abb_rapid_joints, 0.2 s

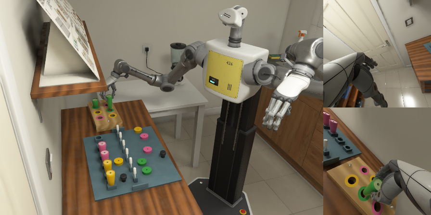R joints -7 37 38 108 47 -84 -11, 413 -673 1006, 0 0 -100, 99 -15 0, 32, tips 15 26 134, 25 74 135, 7 74 135, -11 46 60. L joints 29 93 12 117 91 -93 36, 510 483 1426, 0 0 -100, -100 0 0, 104, tips 9 10 133, 25 -112 135, 7 -113 135, -11 -113 131. Torso joints 880. Base. Camera 1328 794 1901, -60 -63 -49, -73 68 2
T_ROB_R: MoveAbsJ [-6.8,37.0,37.9,107.6,46.8,-83.9,-11.0], vmax, fine, tool0;
T_ROB_R: g_MoveTo 31.9;
T_ROB_R: Set_thumb [14.5,25.9,133.7];
T_ROB_R: Set_index [25.3,74.2,135.2];
T_ROB_R: Set_middle [7.2,73.8,135.5];
T_ROB_R: Set_ring [-10.8,46.3,59.9];
T_ROB_L: MoveAbsJ [29.4,92.9,12.0,117.3,91.1,-93.2,35.7], vmax, fine, tool0;
T_ROB_L: g_MoveTo 103.7;
T_ROB_L: Set_thumb [8.8,9.9,133.1];
T_ROB_L: Set_index [24.9,-112.5,134.8];
T_ROB_L: Set_middle [6.5,-112.6,135.3];
T_ROB_L: Set_ring [-11.4,-113.3,131.3];
Set_torso [879.6];
Set_base [0.0,0.0,0.0];

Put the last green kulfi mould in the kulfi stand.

T_ROB_R: MoveAbsJ [-7.4,35.8,37.3,107.5,45.6,-81.9,-12.0], vmax, fine, tool0;
T_ROB_R: g_MoveTo 17.3;
T_ROB_R: Set_thumb [14.6,46.9,127.7];
T_ROB_R: Set_index [24.0,64.4,132.6];
T_ROB_R: Set_middle [6.9,63.2,131.7];
T_ROB_R: Set_ring [-10.7,45.4,60.5];
T_ROB_L: MoveAbsJ [29.3,92.8,12.0,117.3,91.1,-93.2,35.7], vmax, fine, tool0;
Set_base [-0.1,0.0,0.0];
